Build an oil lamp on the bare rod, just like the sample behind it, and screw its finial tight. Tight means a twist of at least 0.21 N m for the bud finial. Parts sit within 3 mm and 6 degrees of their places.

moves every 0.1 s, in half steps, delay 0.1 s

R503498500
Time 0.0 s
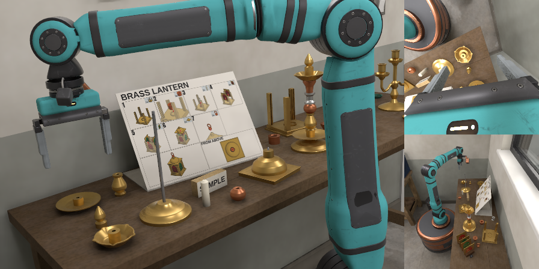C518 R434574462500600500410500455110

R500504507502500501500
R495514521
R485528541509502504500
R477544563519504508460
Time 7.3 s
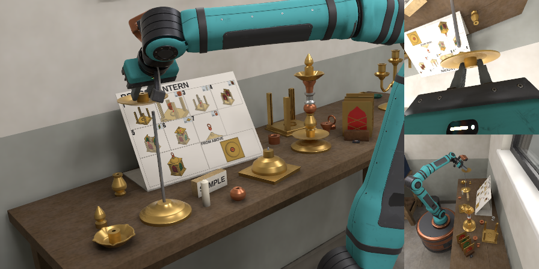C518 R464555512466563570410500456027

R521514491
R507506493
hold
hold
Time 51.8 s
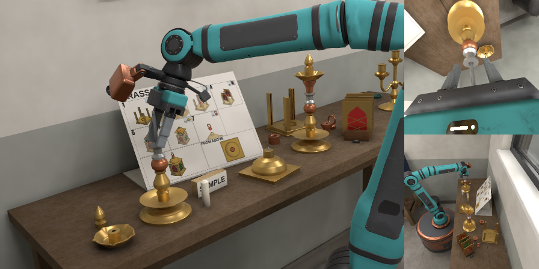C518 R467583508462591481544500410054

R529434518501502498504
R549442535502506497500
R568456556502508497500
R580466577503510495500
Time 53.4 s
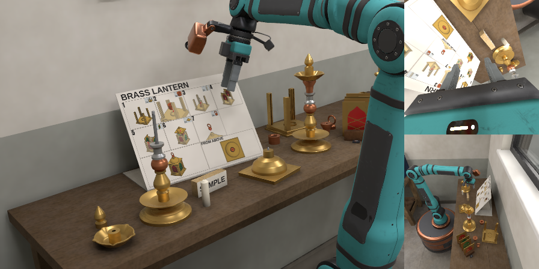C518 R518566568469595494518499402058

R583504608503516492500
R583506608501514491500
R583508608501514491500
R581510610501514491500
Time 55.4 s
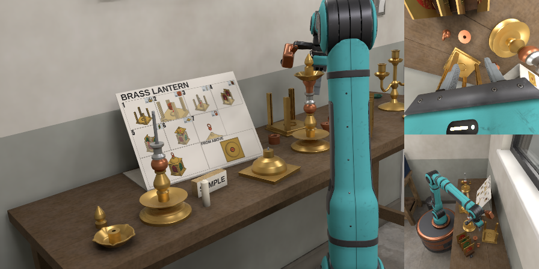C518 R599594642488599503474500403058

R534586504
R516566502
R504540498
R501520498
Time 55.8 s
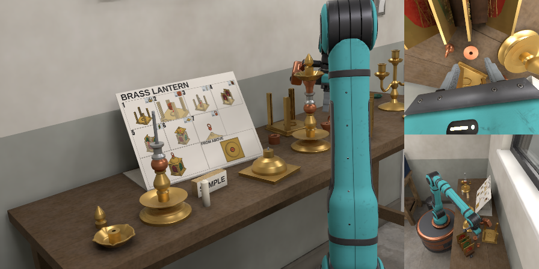C518 R606609643489599503472500404058

hold
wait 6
R498496496
R497496498
hold
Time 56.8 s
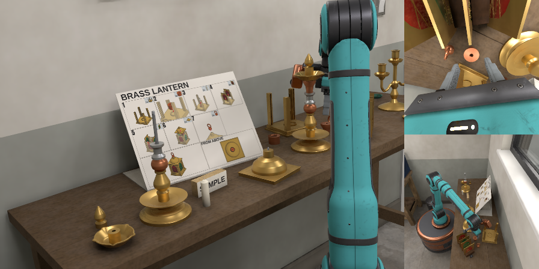C518 R606611643490599503472500404058

R497496498
hold
hold
R500510497
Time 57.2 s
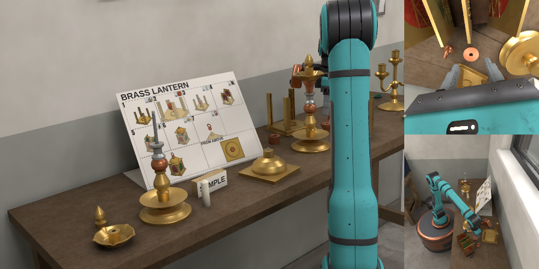C518 R605611643490599503472500404058

R500526497
R498540499
R498542499
R498540499
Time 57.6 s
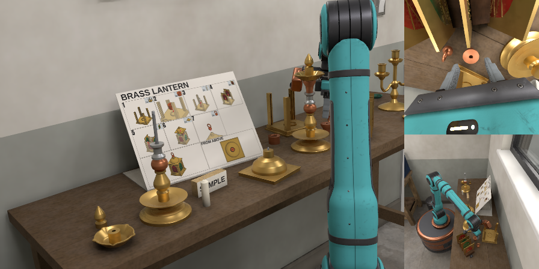C518 R605615643490599503472500404058

R500534497
R500526497
R500516497
R500506497
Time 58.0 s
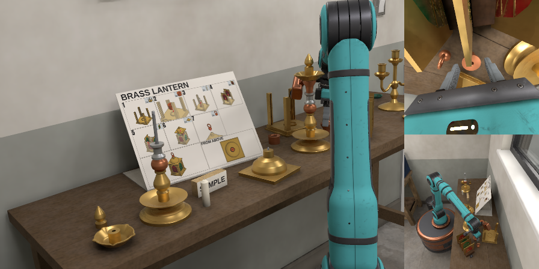C518 R605622643490599503472500404058

hold
R500498497
R498498499500500500460
R498498499500500500460
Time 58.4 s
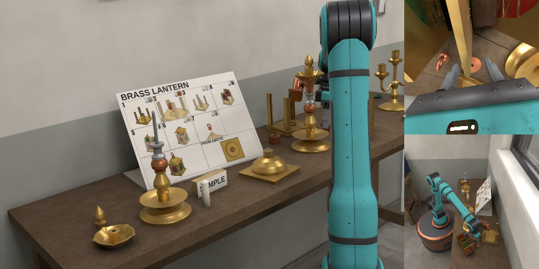C518 R605623643490599503472500404058

R500496497500500500460
R500496497500500500490
R500496497500500500490
R500496497500500500490
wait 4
R498474499
R497450498
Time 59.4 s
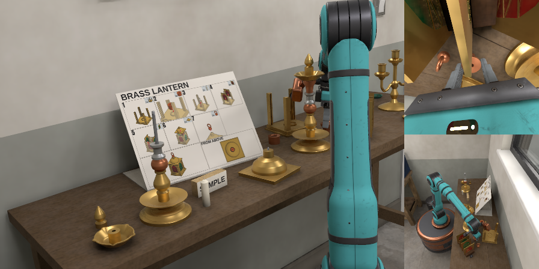C518 R605623643490599503472500404041

R491418496
R480398493
R465384494
R449380496
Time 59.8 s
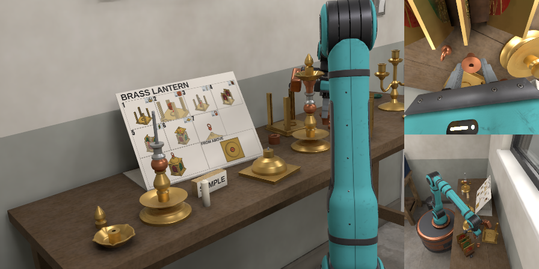C518 R604611643490599503472500404041

R435384495
R423392494
R412402489
R404412480
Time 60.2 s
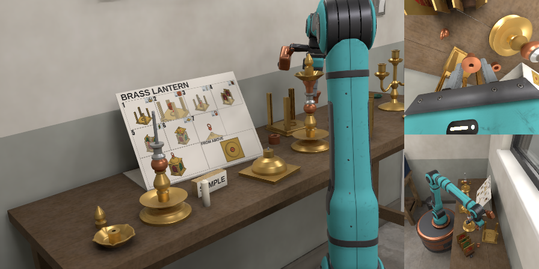C518 R593591642490599503472500404041

R398424464
R397434448
R401444432
R408448419500502500500
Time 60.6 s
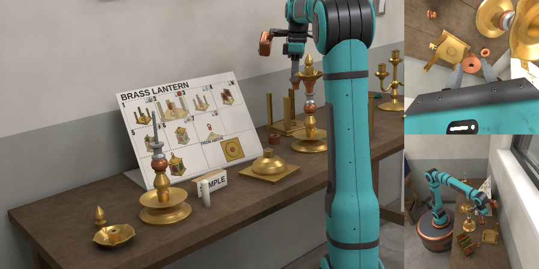C518 R575577637490599503472500404041

R413454408
R417456404
R419460400
R420462399
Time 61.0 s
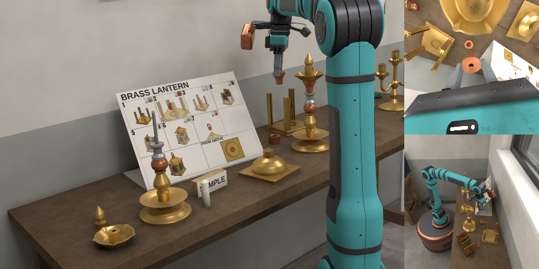C518 R559569622491600503471500404041

R420464396
R420466396499498502500
R420468396
R421470397
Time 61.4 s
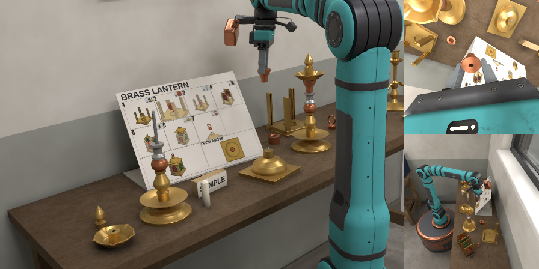C518 R545563604491600503471500404041

R421470397
R420472396
R420474396
R418476397
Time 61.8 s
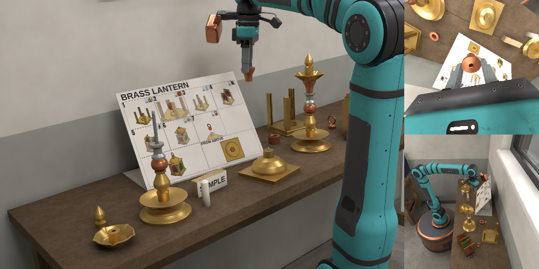C518 R531558585491600503472500404041

R418478397
R418478397
R418480397
R417480396
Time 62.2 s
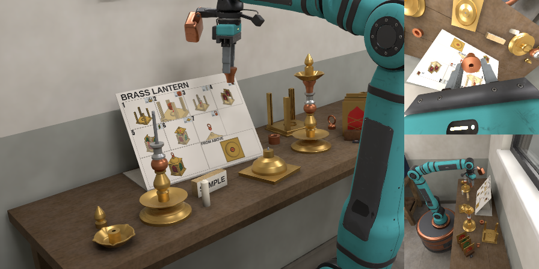C518 R516554567491600503472500404041

R417482396
R417484396499498502500
R418484397
R417486396
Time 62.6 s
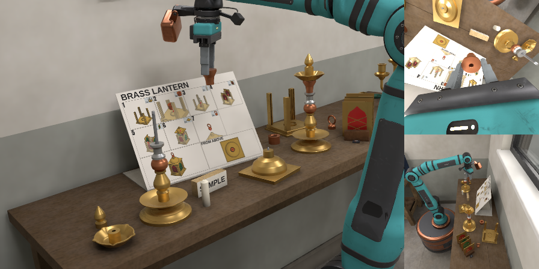C518 R501551548491600503472500404041

R417488396
R415490395
R416496398
R417504399
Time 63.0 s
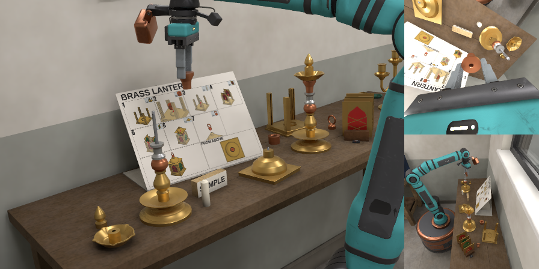C518 R486549530491600503473501404041

R423514408
R431522421
R449524444
R467524464
